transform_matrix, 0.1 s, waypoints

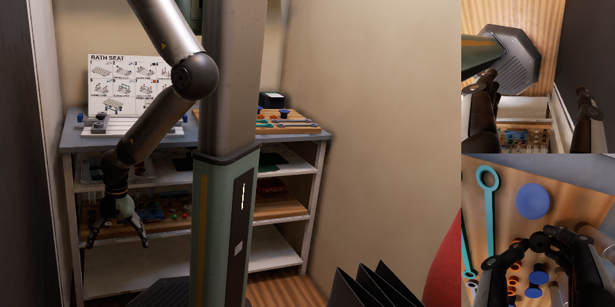R 300 -589 891, 0 -1 -100, 89 -46 0, 30, tips 0 -22 144, 23 17 145, 0 26 147, -23 17 145. L 74 251 671, 0 2 -100, 66 75 2, 126, tips 0 76 145, 23 -74 147, 0 -74 147, -23 -74 147. Base. Camera -645 889 1301, 47 -81 -35, -85 -52 6
right matrix: 0.462 0.887 -0.003 0.300 0.887 -0.462 -0.013 -0.589 -0.013 0.004 -1.000 0.891; gripper: 0.030; thumb: 0.000 -0.022 0.144; index: 0.023 0.017 0.145; middle: 0.000 0.026 0.147; ring: -0.023 0.017 0.145
left matrix: -0.748 0.664 -0.002 0.074 0.664 0.748 0.023 0.251 0.017 0.016 -1.000 0.671; gripper: 0.126; thumb: 0.000 0.076 0.145; index: 0.023 -0.074 0.147; middle: 0.000 -0.074 0.147; ring: -0.023 -0.074 0.147
base: 0.000 0.000 0.000

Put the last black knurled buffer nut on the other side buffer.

right matrix: -0.244 0.970 -0.007 0.316 0.970 0.244 -0.006 -0.557 -0.004 -0.008 -1.000 0.901; gripper: 0.015; thumb: 0.000 -0.015 0.142; index: 0.023 0.018 0.145; middle: 0.000 0.014 0.144; ring: -0.023 0.018 0.145
left matrix: -0.744 0.669 -0.001 0.074 0.668 0.743 0.020 0.251 0.015 0.014 -1.000 0.671
